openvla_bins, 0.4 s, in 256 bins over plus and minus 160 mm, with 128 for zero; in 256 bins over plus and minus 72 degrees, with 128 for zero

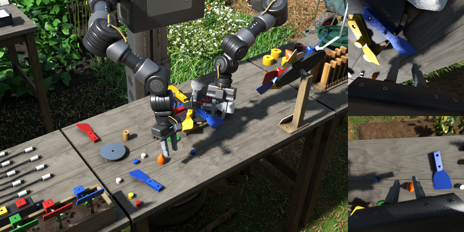R -13 126 1572, 14 87 48, -69 43 -58, 33. L 180 -5 1735, -13 95 28, 94 21 -28, 33. Base. Camera 1119, 0 -81 -59

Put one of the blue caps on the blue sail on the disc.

95 175 85 124 126 122 77 79 174 83 120 129 134 76 128 128 128
